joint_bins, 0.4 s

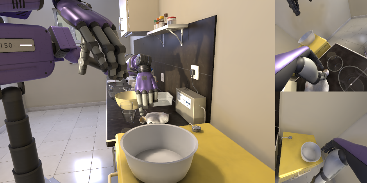R joints 102 13 -79 90 -116 94 -107, 801 29 1294, 0 0 -100, 100 0 0, 168, tips 26 -18 216, 37 182 218, 7 183 219, -22 184 213, -49 181 180. L joints 28 58 -20 109 81 -74 -26, 674 454 980, 0 0 -100, -59 81 0, 6, tips 26 -58 218, 29 -105 219, 10 -77 131, -17 -70 116, -37 -69 104. Torso joints 551. Camera 1265 -393 1367, -57 78 -25, 81 58 -4

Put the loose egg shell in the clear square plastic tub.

128 128 128 128 128 128 128 255 128 128 128 128 128 128 128 128 128 128 128 128 128 128 128 122 126 127 124 125 134 122 10 128 128 128 128 128 128 127 128 127 128 128 128 128 128 128 128
